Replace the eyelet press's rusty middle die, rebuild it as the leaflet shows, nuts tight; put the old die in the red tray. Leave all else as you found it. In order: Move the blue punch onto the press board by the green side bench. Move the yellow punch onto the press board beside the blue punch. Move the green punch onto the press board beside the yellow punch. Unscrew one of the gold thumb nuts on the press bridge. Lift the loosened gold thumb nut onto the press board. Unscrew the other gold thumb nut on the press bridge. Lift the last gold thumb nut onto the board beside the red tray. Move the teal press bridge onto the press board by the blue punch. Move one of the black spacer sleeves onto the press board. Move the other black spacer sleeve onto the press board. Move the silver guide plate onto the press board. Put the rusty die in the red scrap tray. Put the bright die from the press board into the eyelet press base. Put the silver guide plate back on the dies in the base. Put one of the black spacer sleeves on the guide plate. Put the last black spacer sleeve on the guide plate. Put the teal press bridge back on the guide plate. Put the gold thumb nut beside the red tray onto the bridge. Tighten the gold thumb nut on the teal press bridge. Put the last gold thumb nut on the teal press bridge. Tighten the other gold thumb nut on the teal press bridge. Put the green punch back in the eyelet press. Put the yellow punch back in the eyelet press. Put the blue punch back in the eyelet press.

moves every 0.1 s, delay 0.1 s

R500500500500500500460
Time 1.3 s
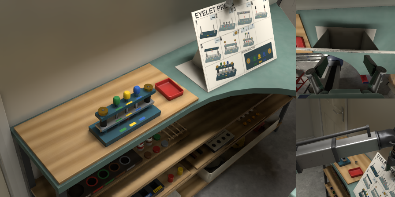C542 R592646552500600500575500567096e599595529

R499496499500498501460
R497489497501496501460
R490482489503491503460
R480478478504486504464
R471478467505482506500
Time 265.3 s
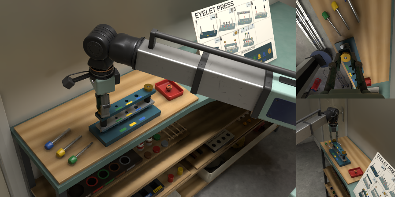C542 R476679434501600500469500595027e500623426

R501501499501569501500
R501501499501569500500
R500501499500570500500
R500501499500570500500
R500501499500570500500
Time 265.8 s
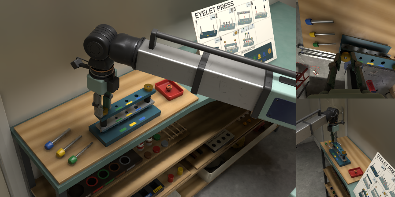C542 R477679435500600500561500579027e500624426

R500501499500570500500
R500501499500570500500
R500501499500569500500
R500501499501569500500
R500501499501569500500
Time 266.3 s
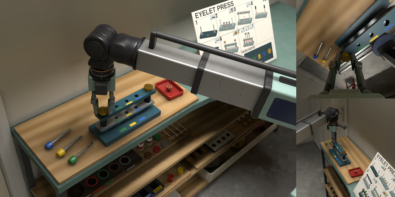C542 R477679435500600500600500493027e500624426

R500501499501570500500
R500501499500570501500
R500501499500570501500
R500501499500570501500
R500501499500566501500
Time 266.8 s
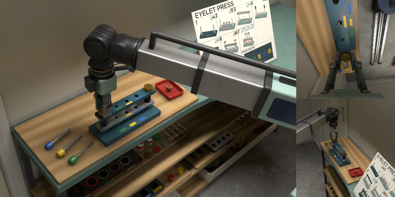C542 R477679434501600500549500413027e500624426

R500501499501548500500
hold
hold
hold
R500501499500501500500
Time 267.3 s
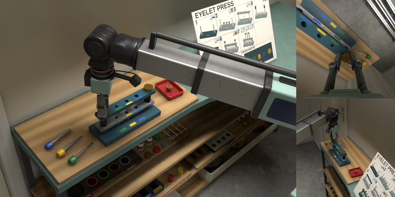C542 R477679434500600500490500400027e500624426

hold
hold
hold
R500501499500499500511
hold
hold
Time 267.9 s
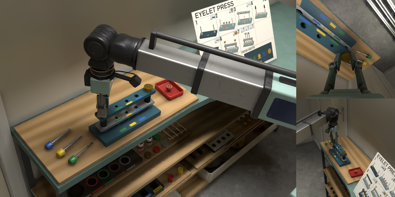C542 R477679434500600500489500401027e500624426

R499500500
hold
hold
R500500500500488500500
R500500500500468500500
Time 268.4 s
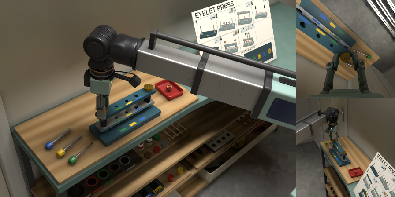C542 R476679434500600500490500401038e500624426

R500500500500448500500
R500500500500437500500
R500500500500433500500
R500500500500431500500
R500500500500431500500
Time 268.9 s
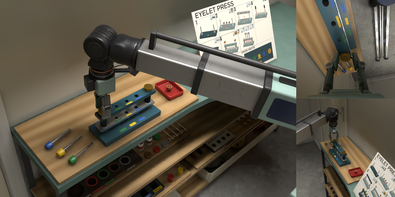C542 R477679434500600500553500415038e500624426

R500500500500430500500
R500500500500430499500
R500500500500430499500
R500500500500431499500
R500500500500431500500
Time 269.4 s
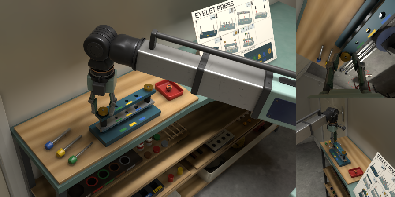C542 R477679434500600501600500506038e500624426

R500500500499431500500
R500500500499430500500
R500500500500430499500
R500500500500430500500
R500500500500430500500
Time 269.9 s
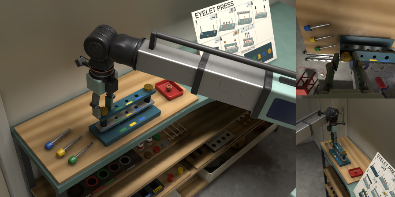C542 R477679434500600500559500581038e500624426

R500500500500431500500
R500500500500431500500
R500500500500431500500
R500500500500430499500
R500500500500430499500
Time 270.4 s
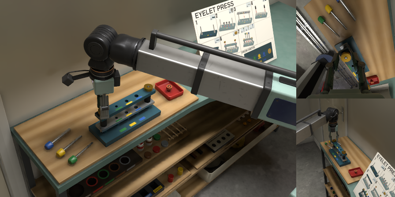C542 R477679434500600500456500590038e500624426

R500500500500430500500
R500500500500430500500
R500500500500431500500
R500500500500431500500
R500500500500431500500
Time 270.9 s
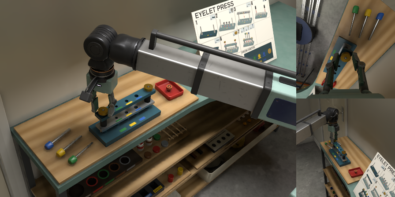C542 R477679434500600500401500513038e500624426

R500500500500430500500
R500500500500442500500
R500500500500463500500
hold
hold
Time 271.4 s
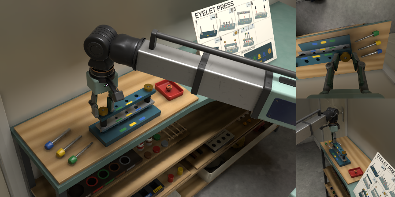C542 R477679434500600500419500441038e500624426

hold
hold
R500500500500500500480
hold
hold
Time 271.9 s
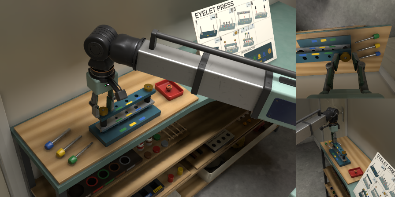C542 R477679434500600500422500437034e500624426

hold
R500500500500503500500
R500500500500523500500
R500500500500545500500
R500500500500562500500
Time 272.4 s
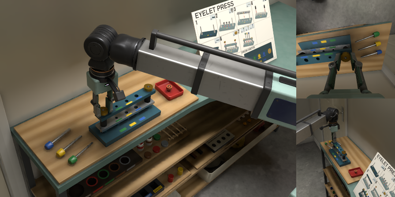C542 R477679434500600501415500447027e500624426

R500500500500569500500
R500501500500572500500
R500501500500573500500
R500501500500573500500
R500501500500573500500
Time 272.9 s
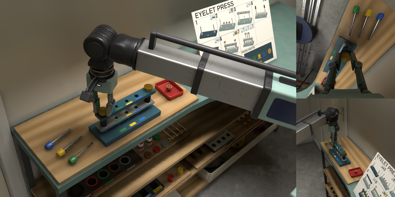C542 R477679434500600500409500541027e500624426

R500501500501573500500
R500501500501573500500
R500501500501573500500
R500501500501573501500
R500501499501574501500
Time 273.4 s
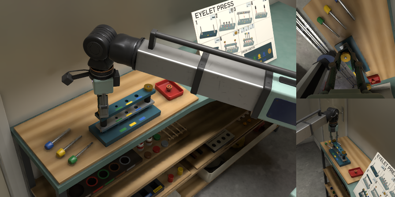C542 R476679434501600500488500599027e500624426

R500501499501574500500
R500501499501573500500
R500501499500573500500
R500501499501573500500
R500501499501573500500
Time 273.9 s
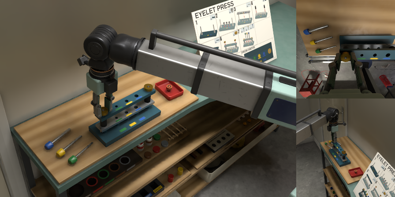C542 R477679435500600500579500561027e500624426

R500501499501573500500
R500501499500573500500
R500501499500574500500
R500501499500574501500
R500501499500573501500
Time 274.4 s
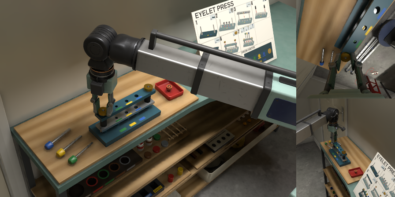C542 R477679435501600500593500464027e500624426

R500501499500569501500
R500501499500551500500
R500501499500530500500
hold
hold
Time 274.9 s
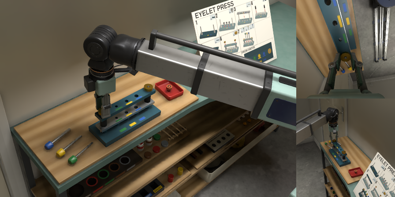C542 R476679434500600500546500411028e500624426

hold
hold
R501500500500501500510
hold
R500500500500501500500
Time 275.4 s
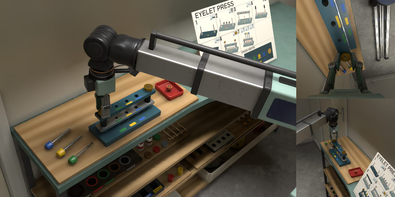C542 R477679434500600500544500410036e500624426

hold
R499498500
R500493500
R500489500
R500487500
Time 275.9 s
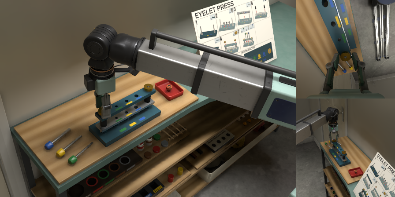C542 R477678434500600500543500410039e500623426

R500488500500488500500
R500492500500465500500
R500495500500445500500
R500497500500433499500
R500498500500428499500
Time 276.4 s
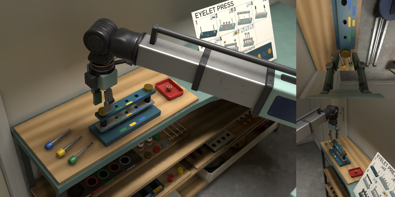C542 R477674434500600500574500433038e500620426

R500498500500426499500
R500498500500426500500
R500498500500426500500
R500498500500426500500
R500498500500426499500
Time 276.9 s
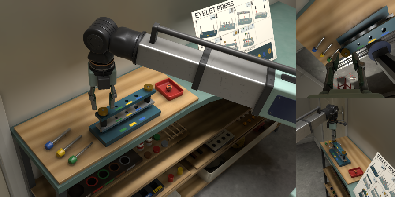C542 R477673434500600501596500530038e500619426

R500497500500426499500
R500497500500426499500
R500498500499426500500
R500498500499426500500
R500498500500426500500
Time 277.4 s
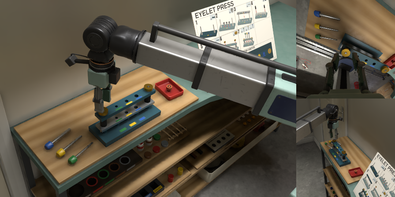C542 R477672434500600500512500599038e500618426

R500497500500426500500
R498498498501438498500
R495500493502459496500
R490504486505477493500
R485507477509486489500
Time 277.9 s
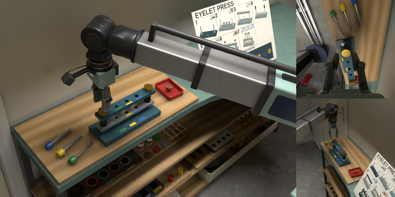C542 R476672433502600502442500581039e499618425

R481510470512489486500
R478512466514490485500
R477515464516490484500
R476517464517489484500
R477519465517489485500
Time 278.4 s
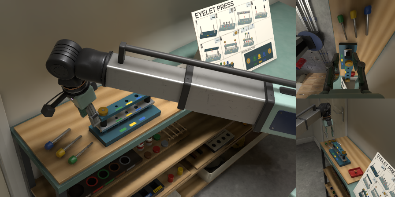C542 R467676421521596521429500571039e482623408

R477522466518489485500
R480526470518489486500
R482530474518489487500
R487530481516491489500
R492526488512493492500
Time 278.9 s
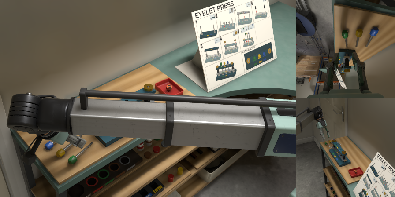C542 R458687409534581547419500559039e465638384

R496519494508495495500
hold
hold
hold
hold
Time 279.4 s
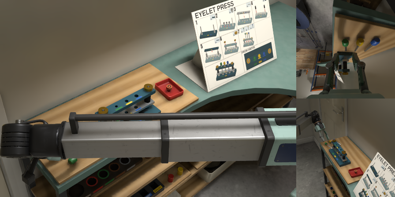C542 R457693407536575556416500554039e461648375

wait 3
R500505500500500500494
R500511500
R500519501
R500525501501501500500
R500525501
R500521500
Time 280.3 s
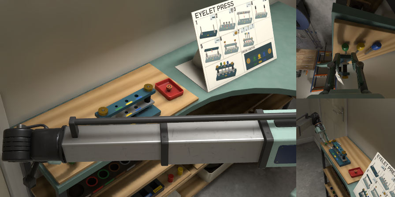C542 R457698407536574556416500554033e461653375

R500512500500500500500
hold
hold
R500501500
hold
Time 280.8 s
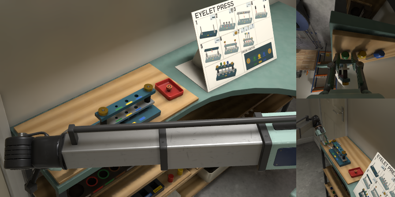C542 R457703407537574556416500555033e461658375

hold
R500500500500500500482
hold
hold
hold
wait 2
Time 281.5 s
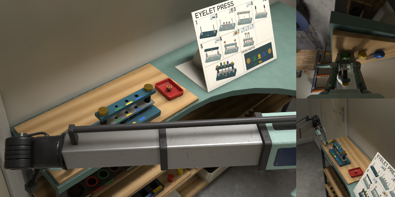C542 R457703407537574556416500555021e461658375

R500496500
R500490500499500501490
R500483500496500502500
R501478500491500505500
R501474501486501508500
R503472502482501511500
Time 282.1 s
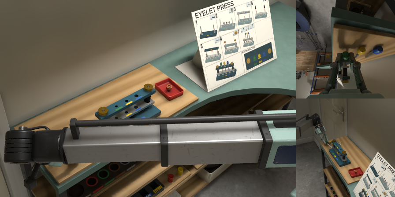C542 R457699407535577553416500555021e462652377

R504471504480501512500
R505470506479501513500
R506470508479501513500
R507471510479502513500
R508472511479502513500
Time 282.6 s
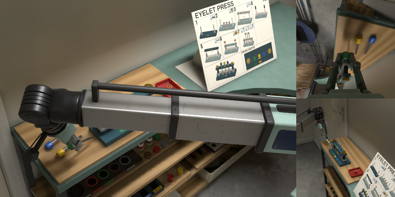C542 R459686409519594527417500556021e474631393

R508472511480501514500
R510473513480501514500
R510473514480501514500
R512474515479501513500
R512475515479501513500
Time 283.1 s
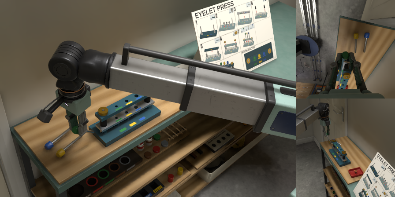C542 R462676413501600502418500557021e486621408

R513476516479501513500
R513477517480501514500
R513477518480502514500
R513478519480502514500
R514479519479501514500
